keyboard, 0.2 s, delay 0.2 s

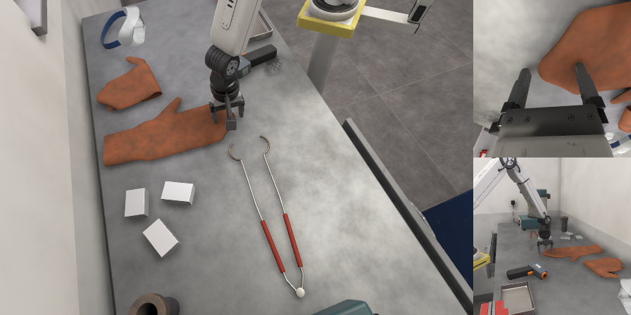R -62 579 425, -3 100 -1, -96 -3 -27, 62. Camera 753, -6 89 45, 100 7 0

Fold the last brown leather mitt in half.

> d3 f1 w1 j1 x30
